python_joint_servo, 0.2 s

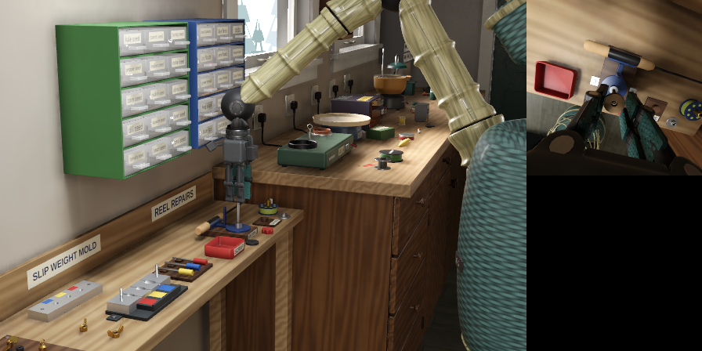R joints 156 16 -6 106 -17 -49 17, 691 -392 115, 0 -1 -100, -31 -95 1, 31. Torso joints 410. Camera 536 1450 606, 5 -97 -23, -100 -5 1
arm.servo_j([2.720, 0.286, -0.100, 1.853, -0.305, -0.850, 0.302])
arm.gripper.move(0.031)
torso.move(0.410)

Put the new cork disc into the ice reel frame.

arm.servo_j([2.703, 0.287, -0.102, 1.860, -0.307, -0.825, 0.303])
arm.gripper.move(0.000)
